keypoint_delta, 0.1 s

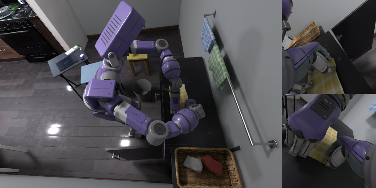R 203 934 415, 0 100 0, 4 0 100, 22, tips 15 28 124, 21 65 125, 4 65 126, -13 66 122. L 100 934 413, 0 100 0, 4 0 100, 21, tips 15 -28 125, 21 -65 125, 4 -65 125, -13 -66 122. Base. Camera 1750, -13 84 52, 99 15 0

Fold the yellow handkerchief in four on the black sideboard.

R500501502500500510499500491t500504500i500495500m500494500r500495500 L500502503500500489500500511t500494500i500504500m500505500r500506500 B500500500
